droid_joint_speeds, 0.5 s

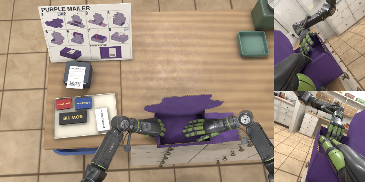R joints 37 27 -33 83 97 -81 -51, 442 -62 908, -25 39 -89, 13 92 37, 30, tips 56 104 74, 27 144 97, 4 154 102, -17 142 101, -40 123 85. L joints 51 46 -55 84 -65 70 108, 472 147 922, -2 -31 -95, 4 95 -31, 17, tips 15 -32 124, 21 -65 125, 4 -64 125, -13 -62 122, -28 -69 109. Torso joints 453. Base. Camera 157 265 2286, 37 -3 -93, -7 -100 0

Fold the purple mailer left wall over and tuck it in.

[0.00, 0.00, 0.00, 0.00, 0.00, 0.00, 0.00, 0.69, -0.005, 0.001, 0.000, 0.000, 0.000, 0.000, 0.000, 0.000, 0.000, 0.000, 0.000, 0.000, 0.000, 0.000, 0.000, 0.26, -0.03, -0.20, 0.17, -0.37, 0.08, 0.43, 0.77, -0.001, 0.020, 0.005, 0.001, -0.005, 0.004, 0.000, -0.005, 0.001, 0.000, -0.008, 0.000, 0.000, 0.003, 0.000, 0.000, 0.000, 0.000, 0.000]
